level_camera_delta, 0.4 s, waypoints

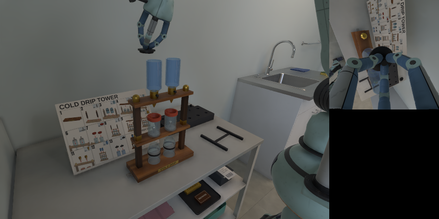R -57 51 616, -38 89 24, 8 -22 97, 10, tips 0 -12 146, 11 6 146, -13 8 147. Base. Camera 568, 1 42 91, 100 -3 0

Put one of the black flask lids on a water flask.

R523507510499500499490t500511494i487494493m515490491 B500500500
